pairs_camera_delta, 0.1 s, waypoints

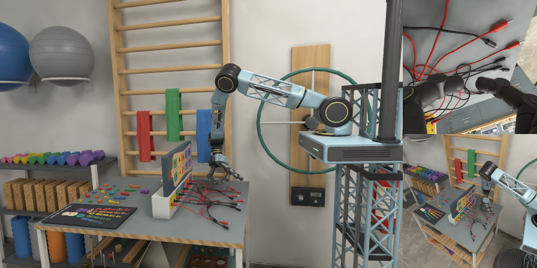R 109 289 1479, 5 92 -39, 84 -25 -47, 16, tips 0 -21 158, 30 125 157, 0 18 160, -30 124 157. Camera 1394, -4 -99 -15

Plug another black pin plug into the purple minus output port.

position x=+17 y=+7 z=-28 rotation rx=+0.7 ry=-26.6 rz=-1.7 grip=+1 thumb thumb_x=+0 thumb_y=+1 thumb_z=+0 index index_x=+0 index_y=+0 index_z=+0 middle middle_x=+0 middle_y=+0 middle_z=+0
